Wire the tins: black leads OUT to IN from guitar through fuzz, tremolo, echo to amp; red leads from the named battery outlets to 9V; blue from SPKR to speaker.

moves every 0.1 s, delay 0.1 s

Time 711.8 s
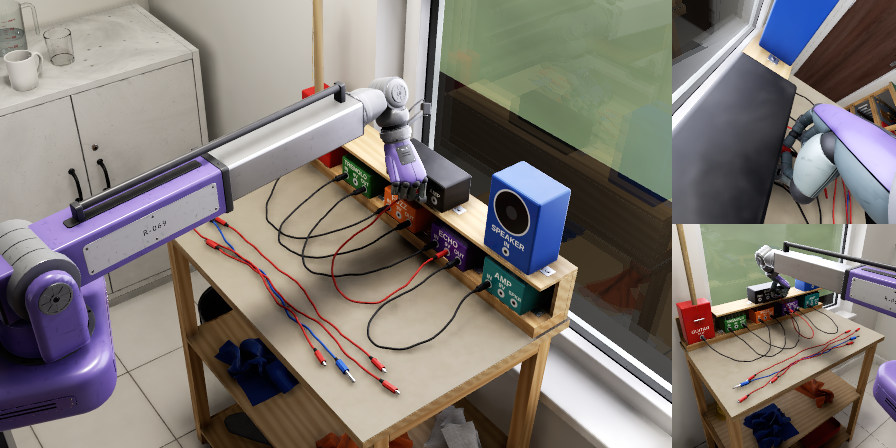C538 R539768623496598518540518410000t514539603i519558603m507532570r492529565l483531557e508715621

hold
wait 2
R504500502t507518488i504484489l501500500
R503500502t502506496i501494496r500500499l501500500
R502500501t500499500i500501500r500500501l500500501
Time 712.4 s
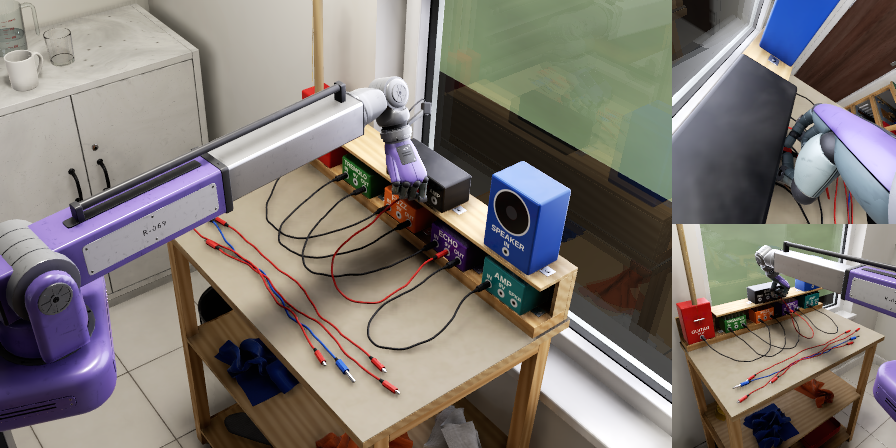C538 R539768624497598518540518410000t512539603i519557603m507532570r492529565l483531557e508715621

R501500500r500500501l500500501
R500500499t501499500r499500500
R498500498t501499500i500500501r500500499
R496498496t501497500i500502501
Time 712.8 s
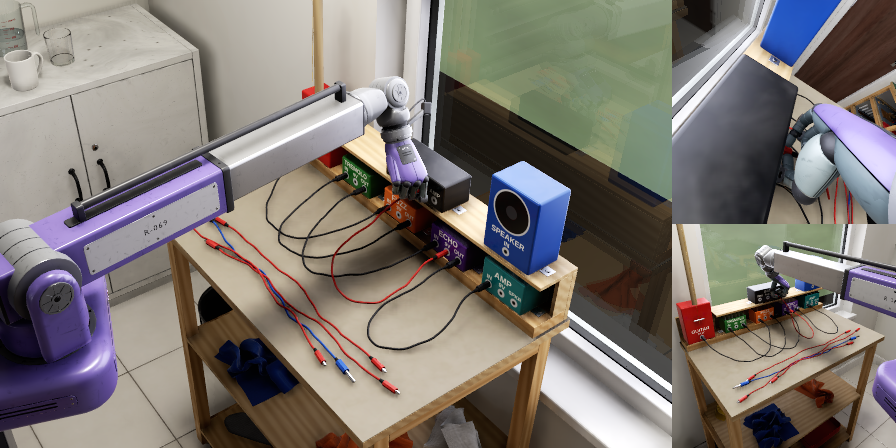C538 R539768624497598518540518410000t512538604i519560603m507532570r492529566l483531558e508714621

R494496495t502493500i499505501m500500504r500500503l500500502
R493493494t504492500i499506501m500501507l501499505
R491490493t504497500i499502500m500503510r499502509l500501508
R487486490500502500500t503498500i499502500m500503511l500501505
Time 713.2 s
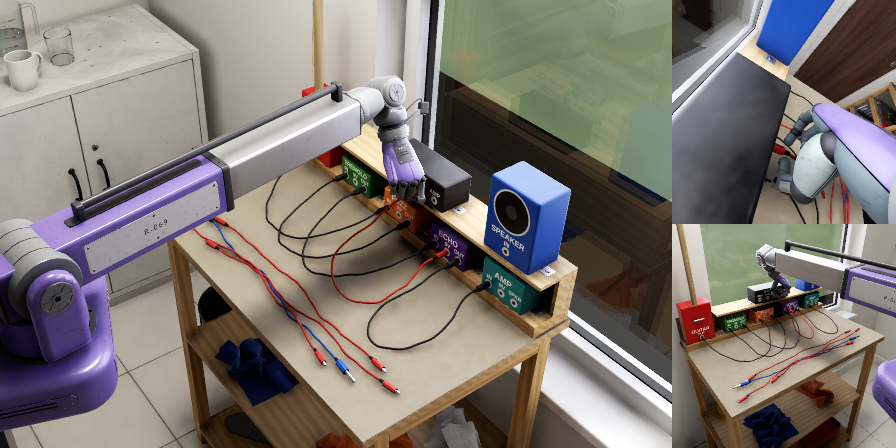C538 R537767622497598518540518410003t515531604i518565605m507533575r492529568l483530560e506713620

R483484486500504500500t502500500r499501506l500501504
R477488479499508499500m500501506r500501503l500501502
R472497473499513499500m500501503r500501503l500501506
R468505467498517499500i500499500m499501503
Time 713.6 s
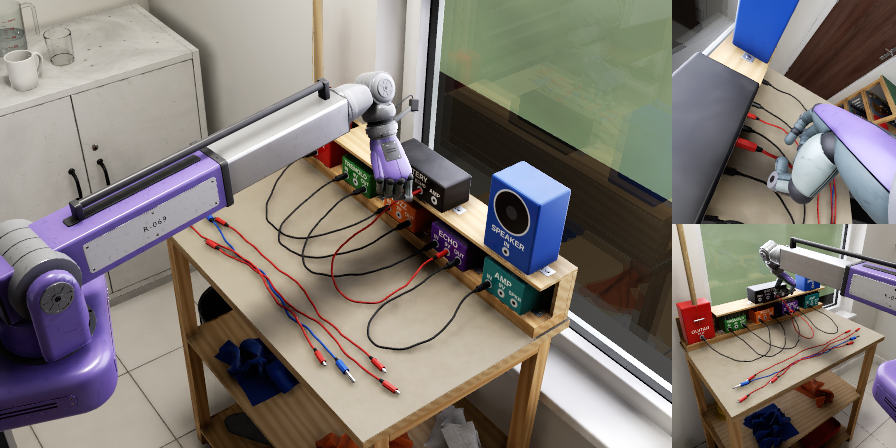C538 R530762616499598518533517407005t517530604i518566605m507535584r491531576l482531566e500709615

R467509463498519499500
R468512460498520499500
R470514458498520499500
R472516456498520499500
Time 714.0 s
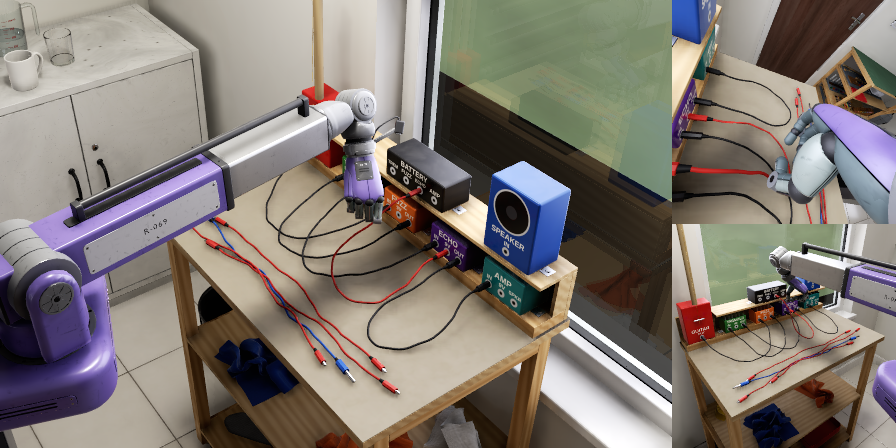C538 R517766601506599515508515401005t517530604i518565605m506536586r491532578l482532570e490713605

R474517456499520499500
R475517456500521499500
R476517457500520498500
R475518456499520498500
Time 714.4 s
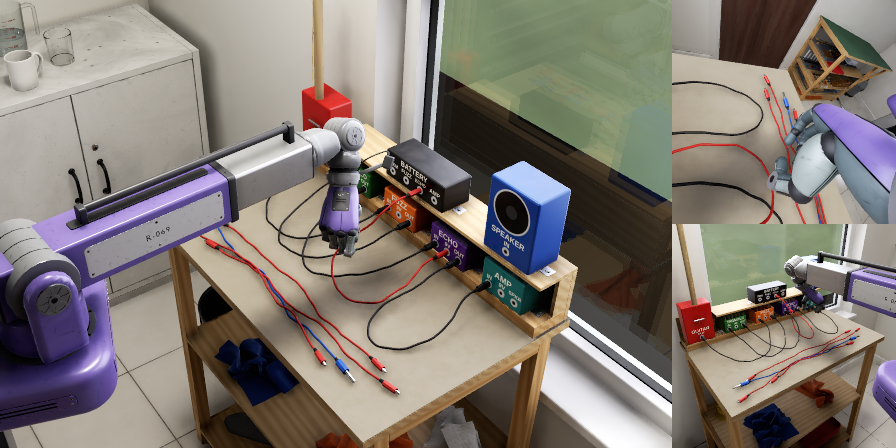C538 R507773583512599512480514403005t517530604i518565605m506536586r491532578l482532570e484719591

R475518455499520499500
R475518456499520499500
R475519456499520500500
R476521458498520501500
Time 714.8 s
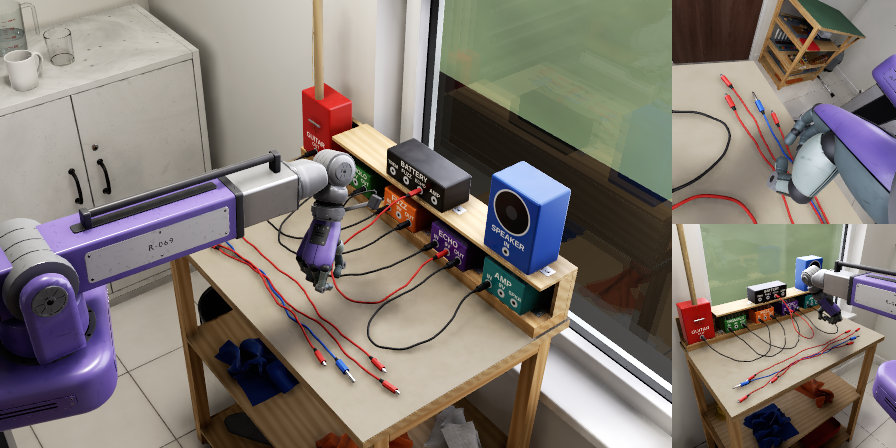C538 R497781565517598507454514412005t517530604i518565605m506536586r491532578l482532570e478726575

R478524460498520502500
R481526465497518503500
R485526472497515504500
R494523481497510504500
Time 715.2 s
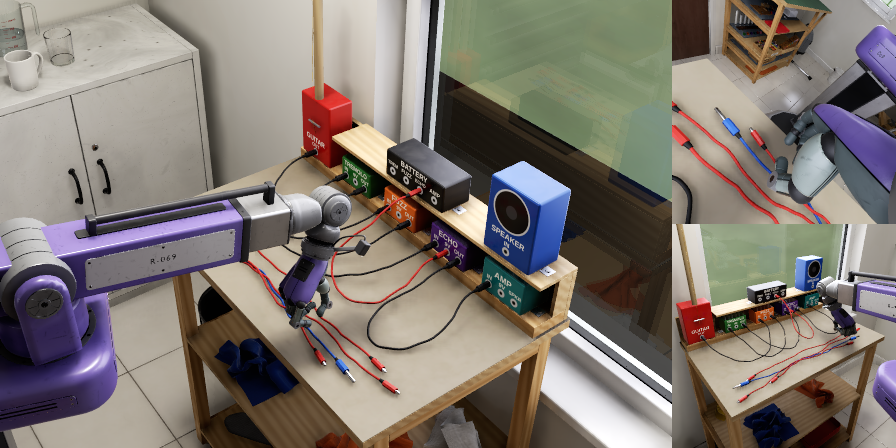C538 R488792550515599500432510427005t517530604i518565605m506536586r491532578l482532570e475734561

R500518487498506504500
R503510493
R501503497499501501500
hold
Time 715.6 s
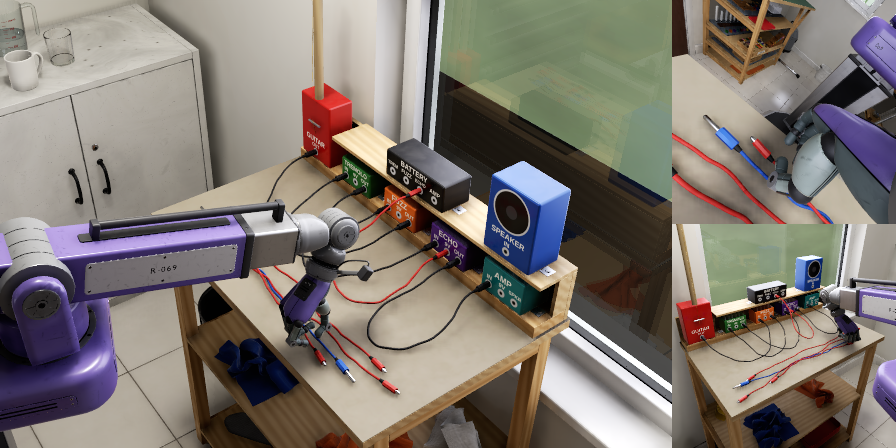C538 R488798545511599496426506433005t517530604i518565605m506536586r491532578l482532570e478742557

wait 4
R500500500
hold
hold
R500500499
hold
hold
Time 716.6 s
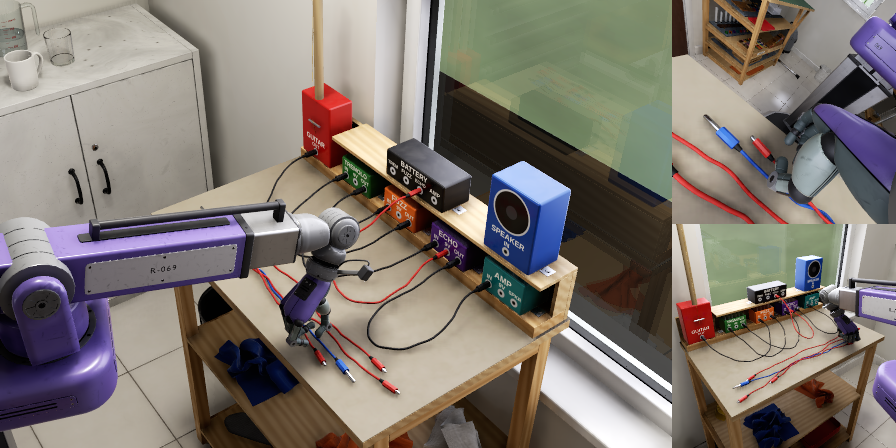C538 R488798546511599496426505433005t517530604i518565605m506536586r491532578l482532570e479742558

R502502497498500502500
R505505495497500504500
R506509494498500504500
R505511493499500502500
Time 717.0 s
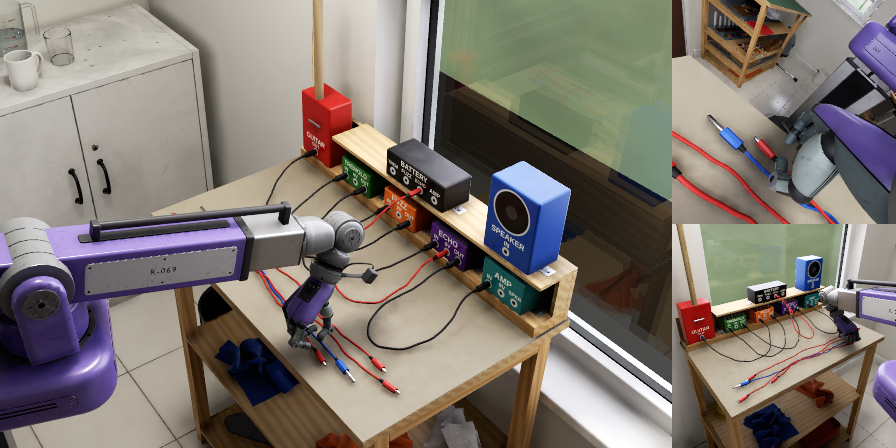C538 R489800544508599493426501433005t517530604i518565605m506536586r491532578l482532570e481744558

R503512494
R502511496
R501510498
R500508499
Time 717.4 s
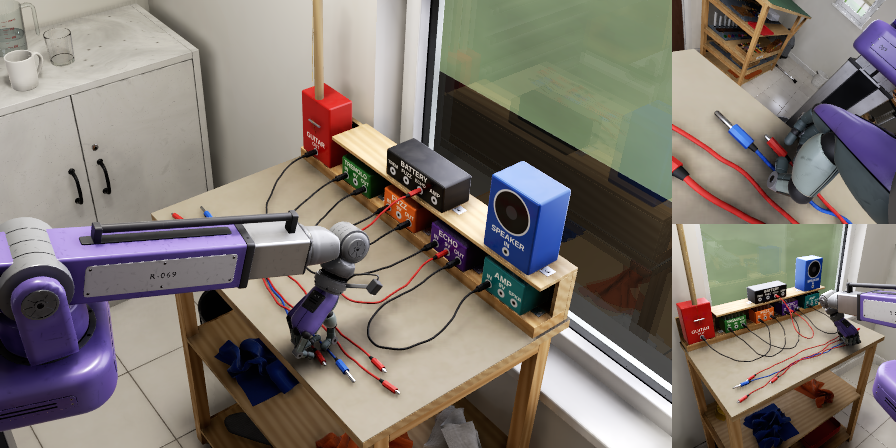C538 R491805543507599492426500433005t517530604i518565605m506536586r491532578l482532570e483748557

R500504499
hold
Rt500503501i500497500
Rt500504501i500496500
hold
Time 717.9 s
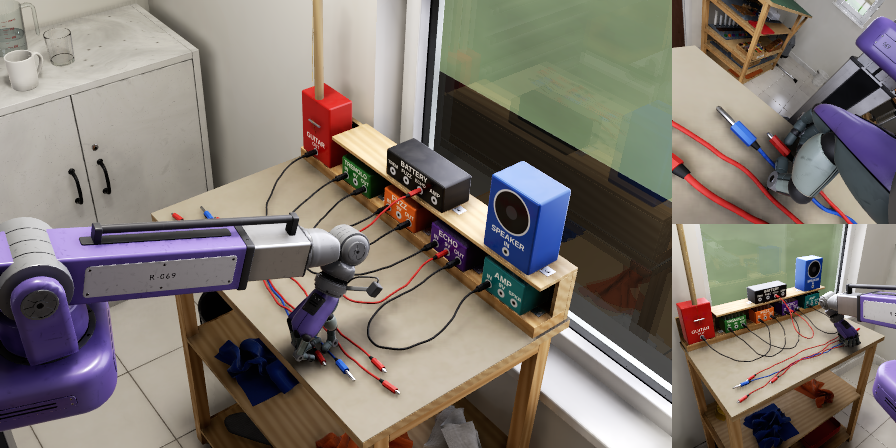C538 R491806543507599493426500433004t517531603i518564604m506536586r491532578l482532570e483750557

R499502499t500499500i500496499
Ri501495499
hold
Ri501496499
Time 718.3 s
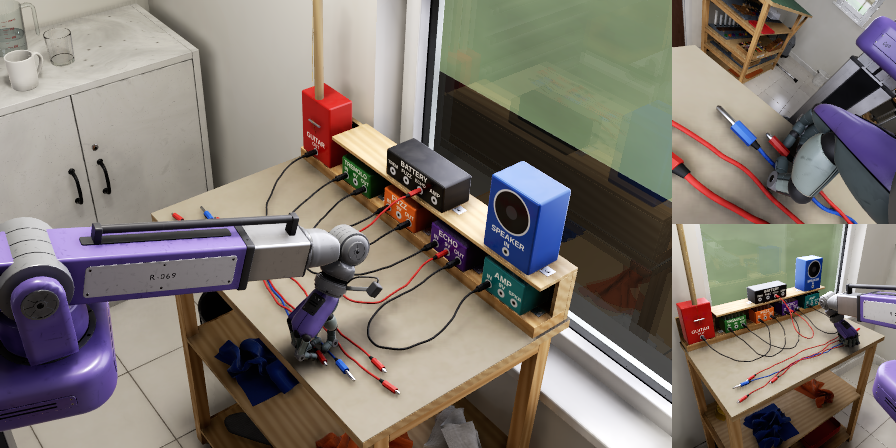C538 R491806543507599493426500433002t517530603i519559604m506536586r491532578l482532570e483750557

Ri500496499
Ri500496499
Ri499500500
Rt500503500i500498499m500500499r500499498
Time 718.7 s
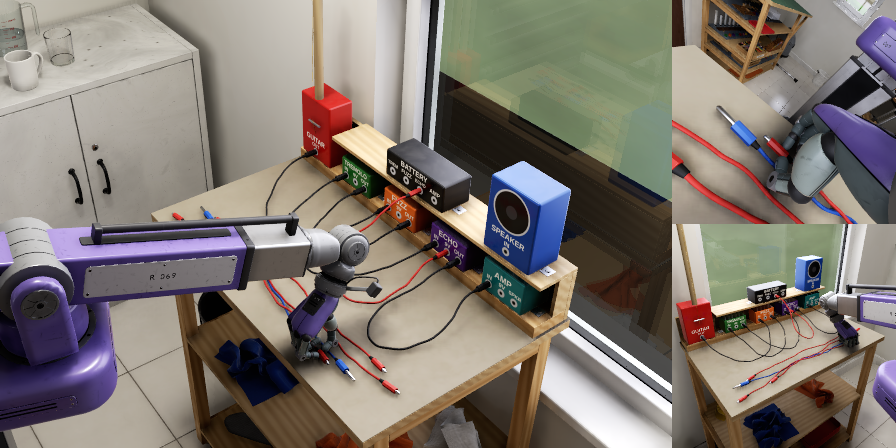C538 R491806543507599493426500433000t518530603i519555603m506536587r491532578l482532570e483750557

Rt500504500i501497498m501498496r500499496l501499497
Rl501499496
Rt500503500i501496498m500498496r500499496l502499496
Rt500503500m500498496r500499496l501499496
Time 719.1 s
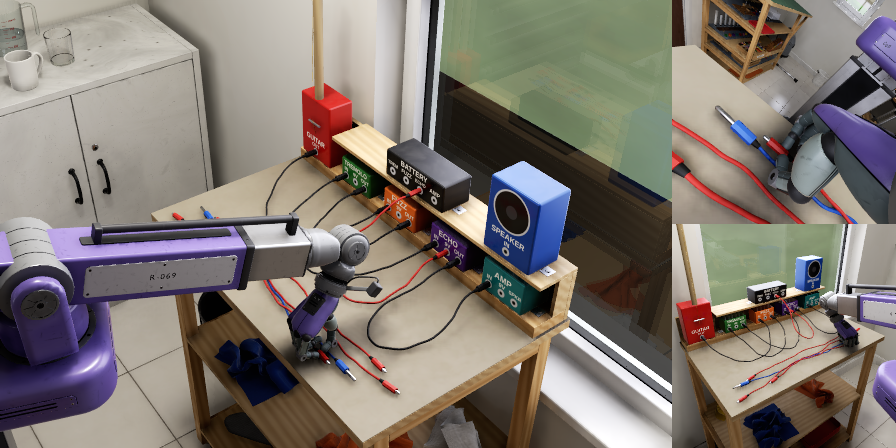C538 R491806543507599493426500433000t518533603i520555603m507534583r492531575l483531567e483750557

Rt500503499m500498496r500499496l501500496
Ri501495497m500499496r500499496l501500497
Rt500503499m500499496r500499496l501500497
Rm500499496r500499496
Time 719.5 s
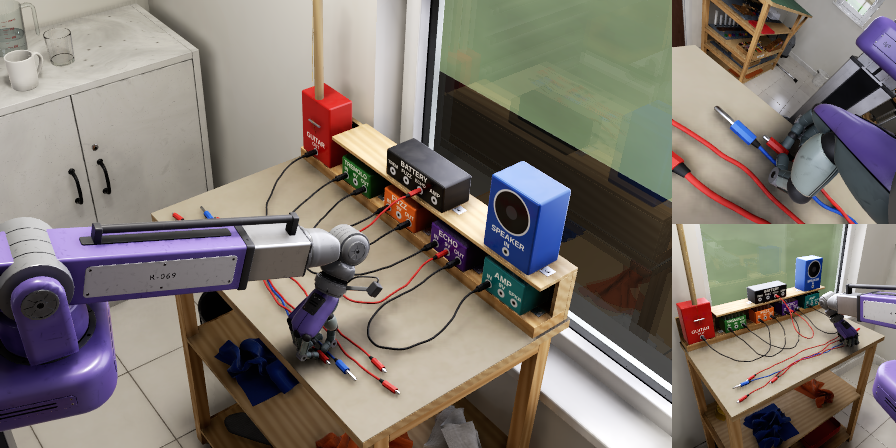C538 R491806543507599493426500433000t518534603i520556603m507532578r492530571l483530562e483750557

hold
Ri500494497m500500497r500500496l500501499
Rt500504498i501492495l500501500
R499500498t501512493i503485489m500501500l500501501
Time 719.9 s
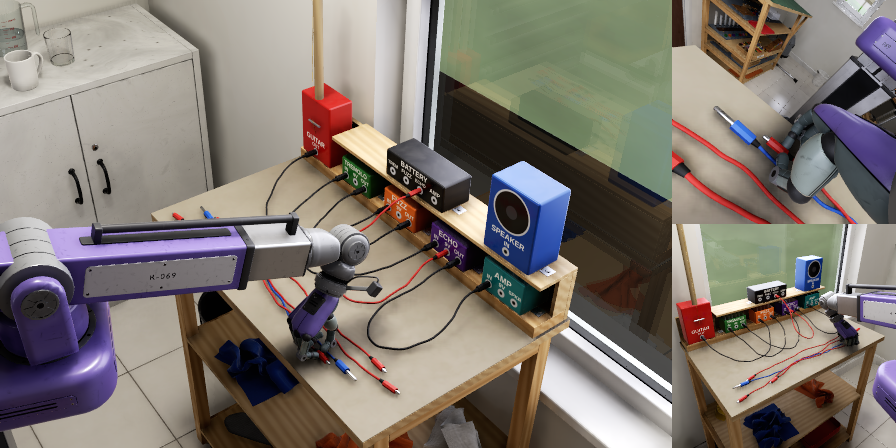C538 R491806543507599493426500433000t518535603i519556604m507532575r492529568l483531559e483750557

R499498498t502520487i505479482m500501500
R500495498t503523484i505477479m500501498r500500497l501500500
R499490499t503524482i506478480r500500496l501500499
R497483502501499498500m500500497l501500498
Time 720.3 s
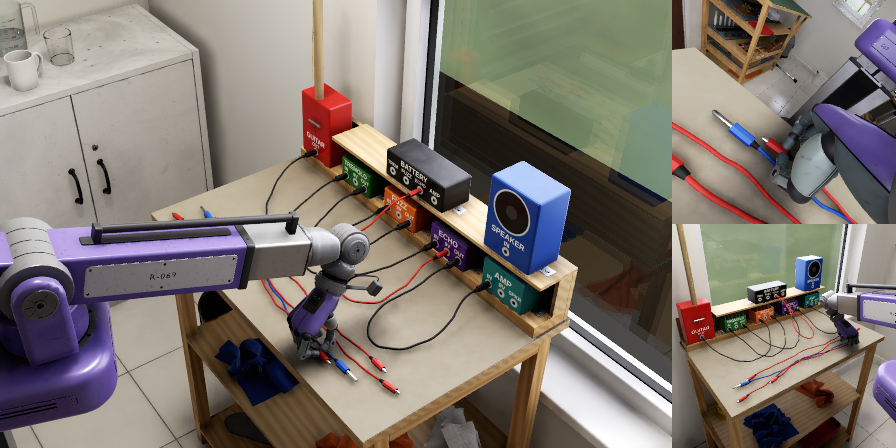C538 R491805543507599492426500433000t518536604i520554603m507533573r492529567l483531559e483749557

R495476507503496495500
R497469516504492493500m500500498r500500497
R501463524504488493500
R506459529503484494500
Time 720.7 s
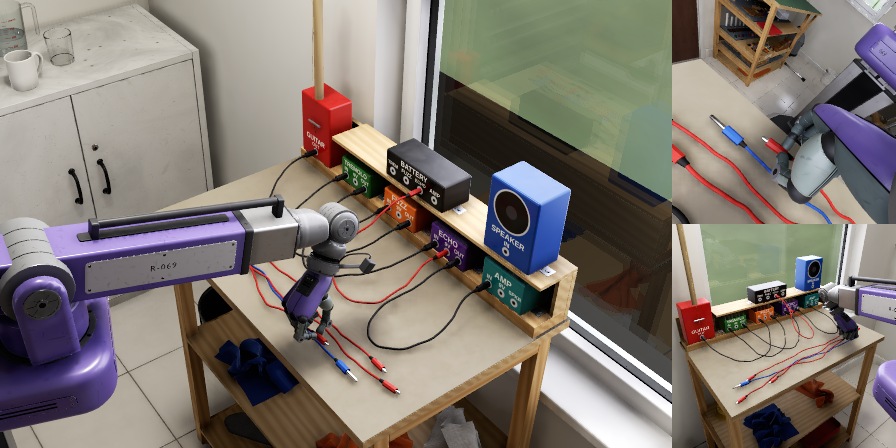C538 R490794548514599497432508427000t518537605i519555603m507533571r492529565l483531557e478740559

R508458532502482495500
R509457534502481496500
R509457535502481497500
R510458535502481498500
